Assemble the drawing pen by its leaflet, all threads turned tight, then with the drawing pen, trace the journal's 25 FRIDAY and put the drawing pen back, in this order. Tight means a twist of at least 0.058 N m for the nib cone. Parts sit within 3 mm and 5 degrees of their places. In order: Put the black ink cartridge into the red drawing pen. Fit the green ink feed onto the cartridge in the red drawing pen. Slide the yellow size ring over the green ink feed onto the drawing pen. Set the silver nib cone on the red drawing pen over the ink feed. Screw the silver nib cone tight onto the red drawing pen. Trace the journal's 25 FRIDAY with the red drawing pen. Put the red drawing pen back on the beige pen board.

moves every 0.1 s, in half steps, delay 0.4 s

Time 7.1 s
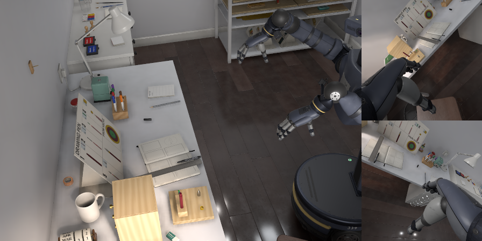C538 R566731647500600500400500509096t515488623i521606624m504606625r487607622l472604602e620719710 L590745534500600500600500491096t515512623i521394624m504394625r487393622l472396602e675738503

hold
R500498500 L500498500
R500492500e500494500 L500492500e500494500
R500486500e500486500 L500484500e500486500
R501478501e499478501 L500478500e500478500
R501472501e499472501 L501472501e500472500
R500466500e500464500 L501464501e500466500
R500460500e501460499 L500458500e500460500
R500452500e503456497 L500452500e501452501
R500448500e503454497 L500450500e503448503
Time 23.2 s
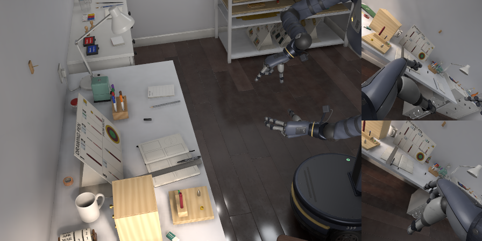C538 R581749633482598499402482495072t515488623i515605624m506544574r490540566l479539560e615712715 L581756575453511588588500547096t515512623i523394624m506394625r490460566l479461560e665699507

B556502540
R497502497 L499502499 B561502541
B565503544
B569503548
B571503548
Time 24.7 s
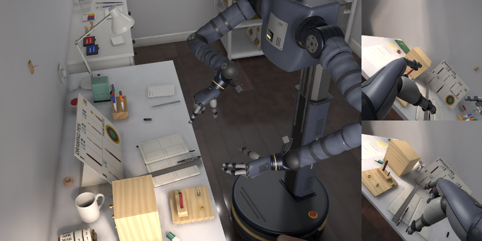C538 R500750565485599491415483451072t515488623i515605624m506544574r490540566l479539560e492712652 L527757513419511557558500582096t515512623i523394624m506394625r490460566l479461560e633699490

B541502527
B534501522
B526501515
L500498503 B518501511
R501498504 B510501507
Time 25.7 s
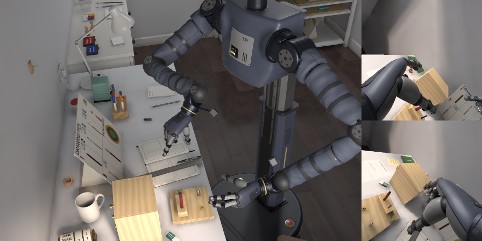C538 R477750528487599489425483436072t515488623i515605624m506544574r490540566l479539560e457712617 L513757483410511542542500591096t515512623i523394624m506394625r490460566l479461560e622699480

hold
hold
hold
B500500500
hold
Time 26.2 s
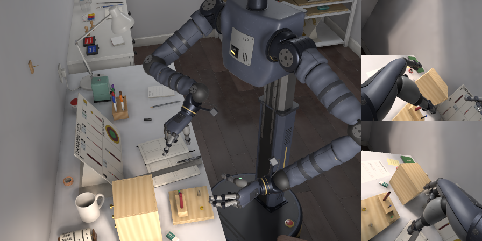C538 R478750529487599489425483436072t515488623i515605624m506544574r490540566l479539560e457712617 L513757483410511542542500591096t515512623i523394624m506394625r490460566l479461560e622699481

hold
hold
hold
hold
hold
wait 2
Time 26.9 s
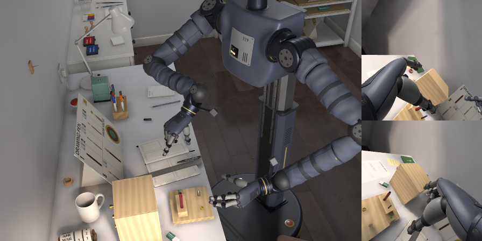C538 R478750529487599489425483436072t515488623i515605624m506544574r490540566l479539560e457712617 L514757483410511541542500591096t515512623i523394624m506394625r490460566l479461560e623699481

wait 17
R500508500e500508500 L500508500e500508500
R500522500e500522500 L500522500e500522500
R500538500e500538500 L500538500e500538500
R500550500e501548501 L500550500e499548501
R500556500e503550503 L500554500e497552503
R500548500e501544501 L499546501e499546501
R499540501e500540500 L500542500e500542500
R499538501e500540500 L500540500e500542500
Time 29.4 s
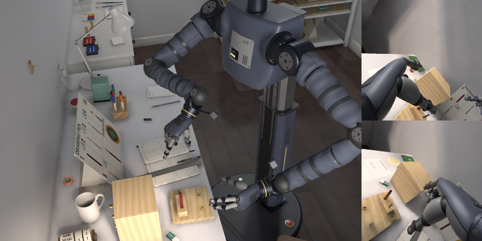C538 R478756529487599489425483436072t515488623i515605624m506544574r490540566l479539560e457719617 L514763483410511541542500591096t515512623i523394624m506394625r490460566l479461560e622707481

R500540500e500540500 L500540500e500540500
R500536500e499538499 L500536500e501536499
R500522500e497530497 L500522500e503526497
hold
hold
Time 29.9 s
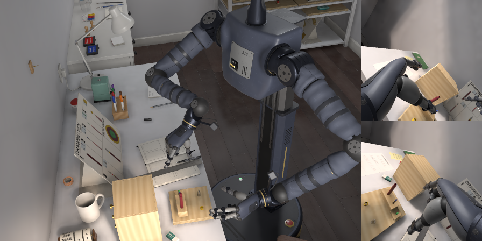C538 R478768529487598489425483436072t515488623i515605624m506544574r490540566l479539560e458731617 L514775483410511541542500591096t515512623i523394624m506394625r490460566l479461560e622718481

R501500501
hold
hold
hold
hold
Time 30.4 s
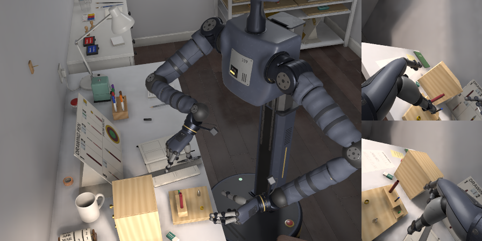C538 R478772529487598489425483436072t515488623i515605624m506544574r490540566l479539560e457734617 L514779483410511541542500591096t515512623i523394624m506394625r490460566l479461560e623722481

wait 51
R500502497500502500500t500502501i500494502 L499502501t500498501i500504501m500502500
R499504493501504499500t500510501i500484500 L497506500501502501500t500490501i500514501m500511500
R499506490501504499500t500512501i500484498 L494506500501504501500t500489501i501514501m500512500
R499506487501506499500t500513501i500489495 L494506500501504501500t500486501i501511500m500512500
R500508486503506497500i501488483 L494508500501504501500t500488500i500511500m500512500
R499508484501506496500i501489485 L494510500501504501500t500488500i500511500m500512500
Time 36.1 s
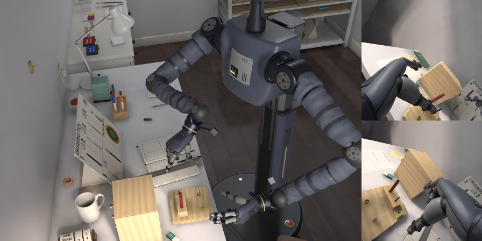C538 R478772528487599489425483436069t515489623i515602625m506544574r490540566l479539560e458735616 L513779483410511542542500591096t515511623i523397625m506395625r490460566l479461560e622722481

R497508483501508496500t500501497i501490489 L493510501500504503500t500488500i500511500m500512500
R499510482503510497500t500505493i501490497 L492510500500506503500t500489500i500512500m500512500
R499510479503510497500t500510486i501488500 L492510500501506501500t500490500i500511500m500512500
R499512479503508494500t500511484i501489500 L492512500501506501500t500491500i500506500m500505500
R497514480503508494500t501510488i501495500 L490512501501506501500t500498500i500503500m500505500
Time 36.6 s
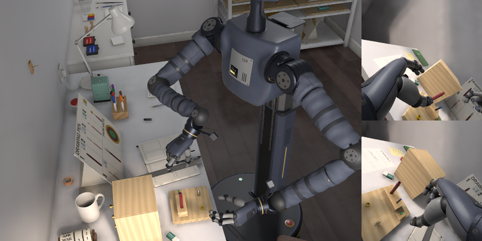C538 R478775525489599491421486440042t515504625i516577609m506544574r490540566l479539560e460736612 L512781483411509545545499589059t515491624i524418626m506416625r490460566l479461560e620725481

R497516480503510497500t501509494i500497500 L489512500501508504500t500497500
R497520480503510497500t501510498 L490512499501508504500t500498499i500503499m500502499
R499524482t501511499i500499500 L490512499503506503500t500489498i499506499m500504499r500499498l500499498
R499526487501504499500t501507500 L490514501501506501500t500498500i500501500m500501500r500499500l501500500
R499528493t500503498i501494497m500500499r500500499l500500499 L490512501500506503500t500494499i500502500m500504500r500500499l500500499
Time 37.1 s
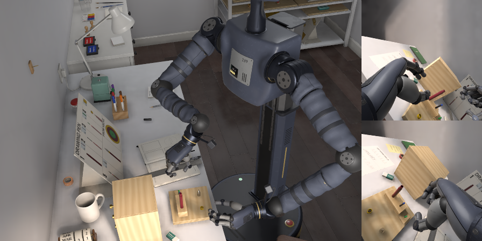C538 R477778519493600495416491447021t516518607i518564608m506544574r490540566l479539560e464737606 L509784483414506550550499586035t515479625i524430626m506429625r490460566l479461560e617729481

R499528496t500499500i500499500m500500501r500501500e506506497 L493510501501506501500t500504501i500497501m501499501r500500501l500500501
R500528497t500501500m500500501r500500501e503506500 L493510501501504501500i500497500
R501526499t501506498i501496498m500500499r500500499l500500499e506506500 L493508499501504501500m500498500r500500501
R501524499t501502500i500501500m500501500r500499500l500500501e507508501 L494508500501504501500
R500520497t500501501m500501500l500500501e506506500 L494506500501504501500
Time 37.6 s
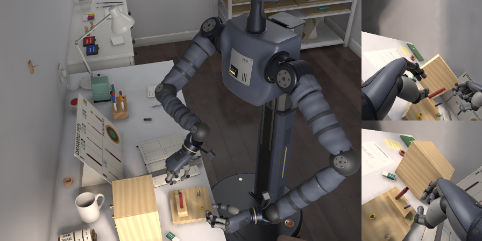C538 R477785516494600497413493451008t517529606i518560607m506543574r490540566l479539560e468739603 L507788483417503556556500583024t515472624i524434625m506433625r490460565l479461559e613732482

R499518499m500500501r500500501 L494508500500504503500
R500516500 L494506500
R500514500 L496504501500502500500
L499502501
hold
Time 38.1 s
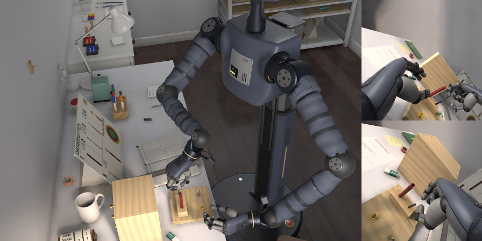C538 R477791515494600497413493451006t518532606i518562607m506544574r490540566l479539560e469741603 L505790483419501559559500581030t515476624i524431625m506431625r490460566l478461560e610734482

L500500500
hold
R500502500499502499500
R501510499
R503520497
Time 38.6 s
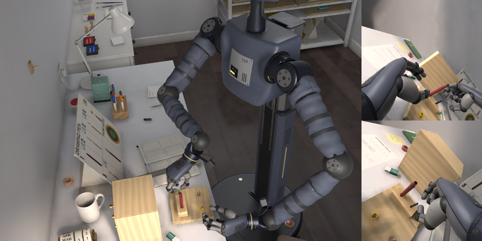C538 R477793515494600497413493451006t517532607i518562608m506544574r490540566l479539560e470741603 L505791484420500560560500580030t515476624i524431625m506431625r490460566l478461560e609735482

R504522496
R501520499
R500512500
hold
hold
Rt500504500i500496501
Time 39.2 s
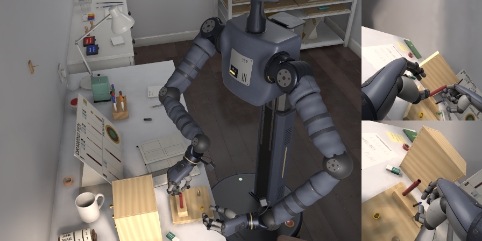C538 R477797514494600497413493452006t517532607i518562608m506544574r490540566l479539560e472743603 L505791484420500560560500580030t515476624i524431625m506431625r490460566l478461560e609735482

Rt500505500
Ri500495500
Ri501494500
Ri501494500
Rt500501500i501494500
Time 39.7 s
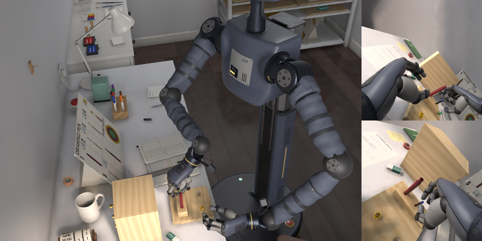C538 R477798514494600496413493452002t517535607i518560609m506544574r490540566l479539560e472743603 L505791483420500560560500580030t515476624i524431625m506431625r490460566l478461560e609735482

Rt500498499i500499499l500500499
Rt500500498i500499498m500500498r500500498l500501498
Rt500502498i500497498m500500497r500500497l501500497
Rt501504499m500500497r500500497l501500497
Rm500500497r500500497l501500498
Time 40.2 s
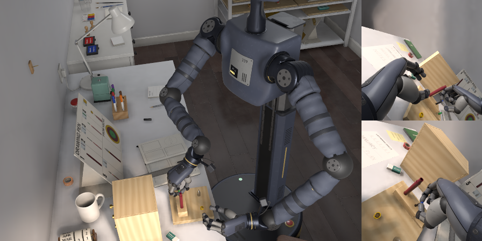C538 R477798514494600496413493452000t517536607i519554609m506543574r490540566l478539560e472743603 L505791484420500560560500580030t515476624i524431625m506431625r490460566l478461560e609735482

Rm500500497l500501498
Rt500502499r500501498
hold
R500492500
R500480500
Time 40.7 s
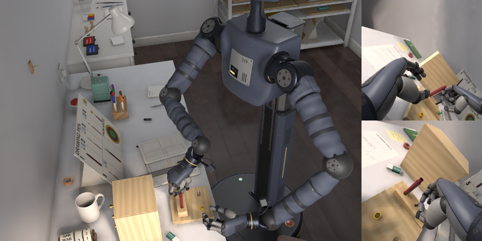C538 R477798514494600496413493452000t518536606i519553608m506544570r490540562l479539556e472743603 L505791484420500560560500580030t515476624i524431625m506431625r490460566l478461560e609735482

R500460500
R500442500e482476493
R499420499e477466489
R500404494e480464483
R503402483e489462472
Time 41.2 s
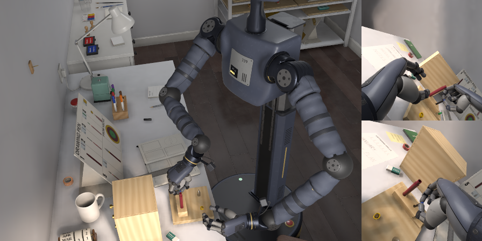C538 R477794514494600496413493452000t517536606i519553608m506544569r490541561l479540555e471742603 L505791484420500560560500580030t515476624i524431625m506431625r490460566l478461560e609735482

R506416469e498458459
R507452453e507452450
R508486446e511452449
R506502463e507468467
hold
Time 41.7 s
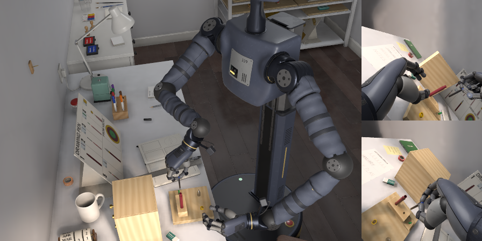C538 R478771511494600496413493452000t517536606i519553608m506544569r490541561l479540555e467733597 L505790484420500560560500580030t515476624i524431625m506431625r490460566l478461560e609735482

hold
hold
hold
hold
R497502497499500504500
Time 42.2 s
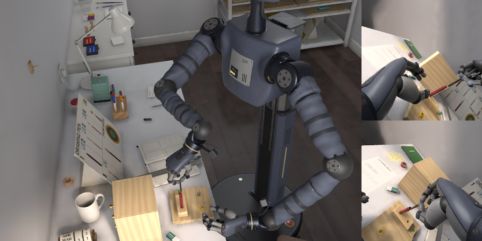C538 R479770503494600496413493452000t517536606i519553608m506544569r490541561l479540555e468726590 L505791483420500560560500580030t515476624i524431625m506431625r490460566l478461560e609735482

R497506497497500506500
R499506499
R500506500499500501500
R500506500
R500508500
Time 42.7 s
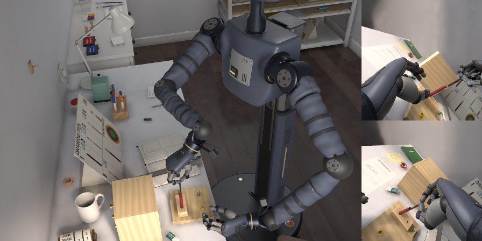C538 R478770503492600495413491452000t517536606i519553608m506544569r490541561l479540555e468726590 L505791483420500560560500580030t515476624i524431625m506431625r490460566l478461560e609735482

R500510500
R500514500
R500522500
R500528500
R500528500
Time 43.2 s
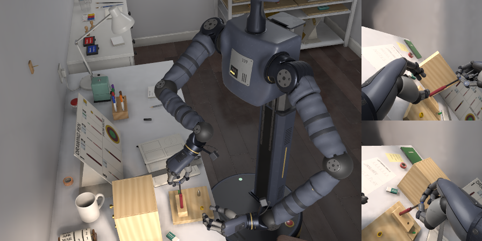C538 R478772503491599495413490452000t517536606i519553608m506544569r490541561l479540555e469727590 L505791483420500560560500580030t515476624i524431625m506431625r490460566l478461560e609735482

R500526500
R499526501
R500526503
R500522500
R500516500
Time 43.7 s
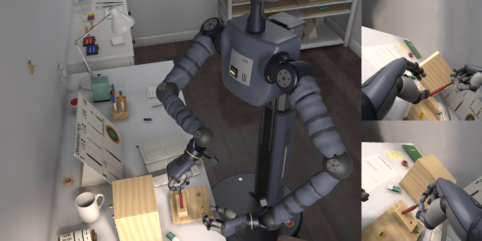C538 R478779502491599495413490452000t517536606i519553608m506544569r490541561l479540555e470730591 L505791484420500560560500580030t515476624i524431625m506431625r490460566l478461560e609735482

R500510500
hold
hold
hold
Rt500501499i500499499
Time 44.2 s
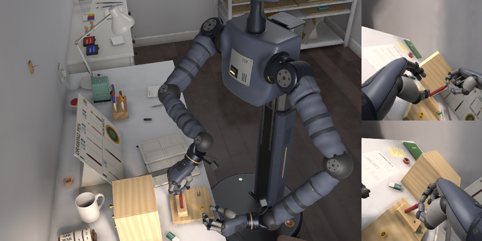C538 R478784502491599495413490452000t517536606i519553608m506544569r490541561l479540555e472733591 L505791483420500560560500580030t515476624i524431625m506431625r490460566l478461560e609735482

Rt500501500i500499500
Rt500498500i500502500
Rt500497500i500503500
Rt500496500i499504500
Rt500495501i499508500m500500501r500500501l500500501
Rt500498500m500500502r500500502l500500502
Rm500499503l500499503
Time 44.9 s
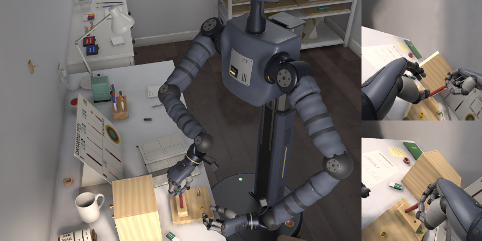C538 R478784502491599495413490452000t517535606i519554608m506544569r490541561l479540555e472733592 L505791483420500560560500580030t515476624i524431625m506431625r490460566l478461560e609735482

Rm500499503r500500502
Rm500500503r500500502l500500502
Rl500500502
Rr500500502
Ri500500499
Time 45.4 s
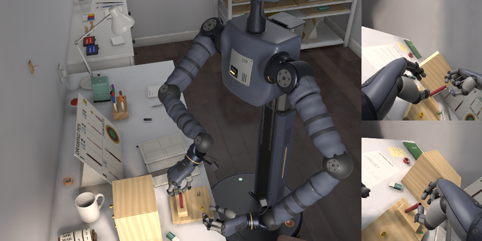C538 R478784502491599495413490452007t517531606i518563608m506543572r490541564l478539558e472733592 L505791484420500560560500580030t515476624i524431625m506431625r490460566l478461560e609735482

Rm500500501
hold
R500488506
R499468516e482484507
R494464537501500499500
R490482566503500497500
R488516581504500496500
R490550572
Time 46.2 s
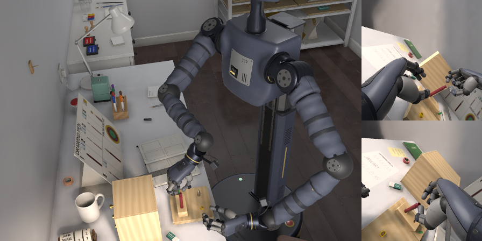C538 R478781504491599495413490452007t517531606i518563607m506543574r490541566l478539560e470731592 L505791483420500560560500580030t515476624i524431625m506431625r490460566l478461560e609735482

R495574554e490528547
R497588537
R497584528
R496570524
R497544517
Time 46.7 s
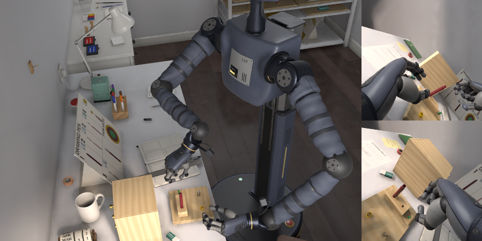C538 R476788521493600497413493452007t517531606i518563607m506543574r490541566l478539560e463736606 L505790484420500560560500580030t515476624i524431625m506431625r490460566l478461560e609735482

R500520508
hold
hold
R500500500
R500506500
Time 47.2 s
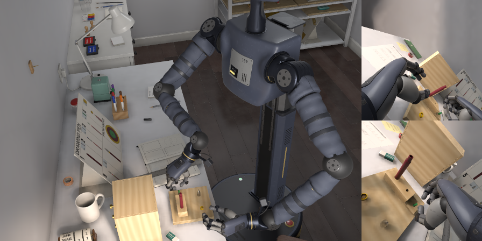C538 R475803526493600497413493452007t517531606i518563607m506543574r490541566l478539560e465742612 L505790484420500560560500580030t515476624i524431625m506431625r490460566l478461560e609735482

R500516497
R501522496500498497500e506502494
R501522496e504502496
R501516499e503502497
hold
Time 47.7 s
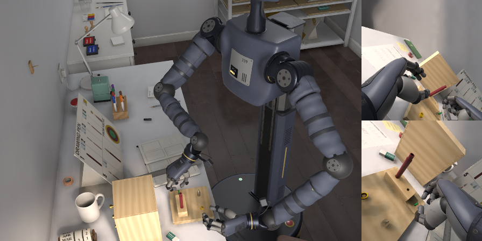C538 R476805526494600497413493452007t517531606i518563607m506543574r490541566l478539560e466743611 L505791484420500560560500580030t515476624i524431625m506431625r490460566l478461560e609735482

hold
hold
hold
Rt500504500i500496500
Ri500495500
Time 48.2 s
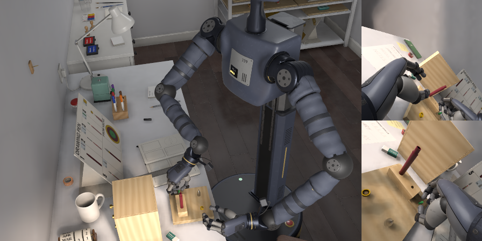C538 R476808525495600497413494451007t517531606i518563607m506543574r490541566l478539560e466743611 L505791484420500560560500580030t515476624i524431625m506431625r490460566l478461560e609735482

Rt500504500
R500500500i500495500
Rt500502500i500495500
Ri500495500
R500500500t500502500i500495500
Rt500499499i500499499
Rt500500499m500500498r500500498l501500498
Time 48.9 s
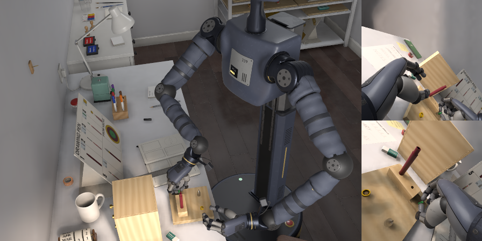C538 R476808525495600497413494451000t517536606i518557608m506543574r490541566l478539560e466743611 L505791484420500560560500580030t515476624i524431625m506431625r490460566l478461560e609735482

Rt501502499i501498499m500500497r500500497
Rl501500497
Rm500500497r499500498
Ri500498499l500501498
R500498500
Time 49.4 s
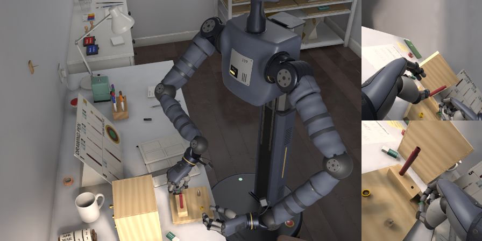C538 R476808525495600497413494451000t517535606i519554608m507543573r490541565l479539559e466743611 L505791484420500560560500580030t515476624i524431625m506431625r490460566l478461560e609735482

R500492500r500501499
R500482500
R500466500
R500450500
R501428493
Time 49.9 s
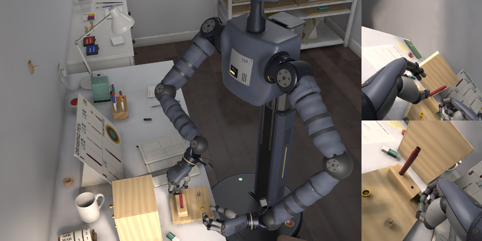C538 R476808525495600497413494451000t518536606i519554608m507543570r490541562l479540556e466743611 L505791484420500560560500580030t515476624i524431625m506431625r490460566l478461560e609735482

R501412484e483464480
R503406472e487458468
R506414460e497462458
R508440438e515472442
R510470422e531478432
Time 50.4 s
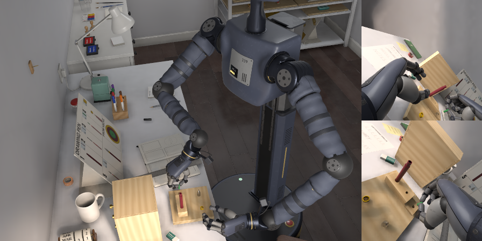C538 R476794524495600496413494451000t518536606i519554608m507543570r490541562l479540556e463737609 L505791484420500560560500580030t515476624i524431625m506431625r490460566l478461560e609735482

R511492424
R507502439
R504504467499500501500
hold
hold
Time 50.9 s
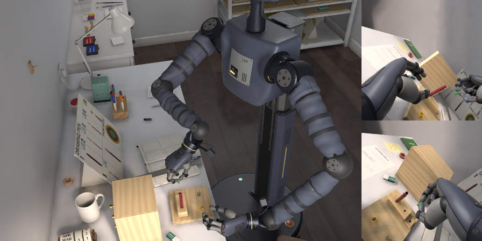C538 R478779509495600497413494451000t518536606i519554608m507543570r490541562l479540556e467730595 L505791484420500560560500580030t515476624i524431625m506431625r490460566l478461560e609735482

hold
R499502499
R499506496
R500508497
R500506500
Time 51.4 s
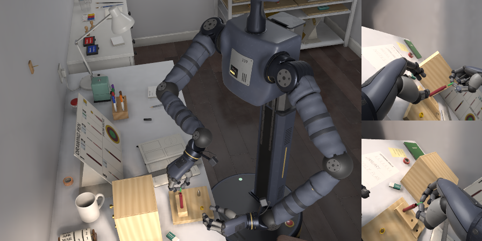C538 R478779503494600497413493451000t518536606i519554608m507543570r490541562l479540556e470730591 L505791484420500560560500580030t515476624i524431625m506431625r490460566l478461560e609735482

R499506501
R499508501
R501512501
R500512500
R500512500
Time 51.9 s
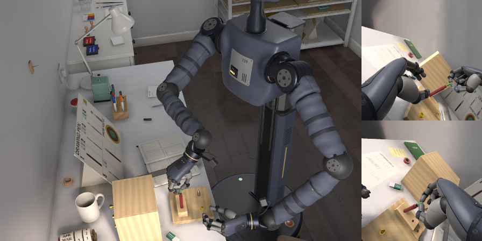C538 R478781503494600497413493451000t518536606i519554608m507543570r490541562l479540556e470730591 L505791484420500560560500580030t515476624i524431625m506431625r490460566l478461560e609735482

R500510500
hold
hold
hold
Rt500501500i500499500
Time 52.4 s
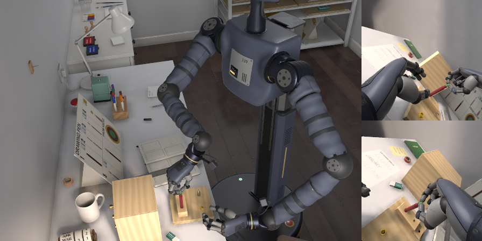C538 R478784503494600497413493451000t518536606i519554608m507543570r490541562l479540556e471732592 L505791484420500560560500580030t515476624i524431625m506431625r490460566l478461560e609735482

Rt500501500i500499500
Rt500498500i500502500
Rt500497500i500503499
Rt500495501i500504500
Rt500495501i499507500m500500501r500500501l500500501
Rt500498500m500500503r500500502l500500502
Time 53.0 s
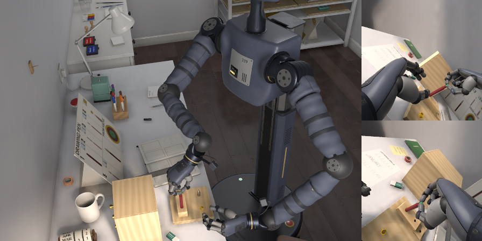C538 R478784503494600497413493451000t518536606i519554609m507543570r490541562l479540556e471732592 L505791484420500560560500580030t515476624i524431625m506431625r490460566l478461560e609735482

Rr500499503
Rm500500503r500499503
Rr500500502l500500501
Rr500500501
Rr500500501l500499501
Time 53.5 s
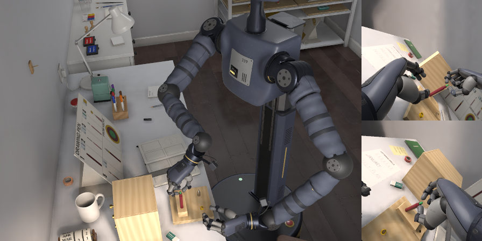C538 R478784503494600497413493451007t518531607i518562608m507543572r490541564l478540557e471732592 L505791484420500560560500580030t515476624i524431625m506431625r490460566l478461560e609735482

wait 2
R513478504500496500500t500496500i499504500l501500501
R528458508500488500500
R552466515500476500500e483488509
R569494521500468500500e489498511
R567532521500468500500e500516514
R552564515500476500500e517544520
